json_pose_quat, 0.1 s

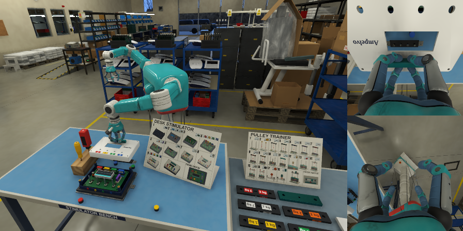R 359 -360 322, -1 0 -100, -100 -1 1, 72, tips 0 -43 123, 43 0 123, 0 43 123, -43 0 123. L 436 369 160, 0 -1 -100, 98 18 0, 19, tips 0 16 122, 17 0 122, 0 -16 123, -17 0 123. Base. Camera 477 1377 800, -33 -83 -45, -92 38 -2
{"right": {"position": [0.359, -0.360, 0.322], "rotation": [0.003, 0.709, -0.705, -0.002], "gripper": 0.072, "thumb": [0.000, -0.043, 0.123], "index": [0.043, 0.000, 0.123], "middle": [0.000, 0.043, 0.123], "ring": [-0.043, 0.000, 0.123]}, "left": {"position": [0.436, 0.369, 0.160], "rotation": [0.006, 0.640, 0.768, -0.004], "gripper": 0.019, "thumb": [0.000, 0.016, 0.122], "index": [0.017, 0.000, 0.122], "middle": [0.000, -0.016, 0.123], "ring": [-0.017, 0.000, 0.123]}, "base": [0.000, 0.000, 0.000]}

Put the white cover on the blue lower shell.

{"left": {"position": [0.468, 0.416, 0.165], "rotation": [0.005, 0.640, 0.768, -0.001], "gripper": 0.004, "thumb": [0.000, -0.010, 0.104], "index": [-0.019, 0.000, 0.093], "middle": [0.000, 0.022, 0.092], "ring": [0.020, 0.000, 0.092]}}
